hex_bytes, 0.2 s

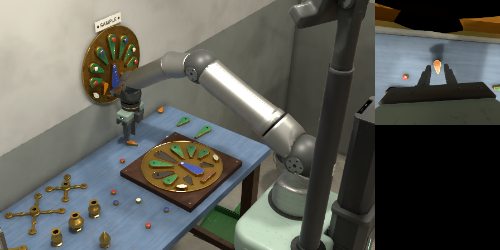R -208 1081 1567, -7 100 4, 46 0 89, 32. Camera 1124, 0 55 83, 100 0 0

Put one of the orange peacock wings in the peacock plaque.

7FB802833800800800B51
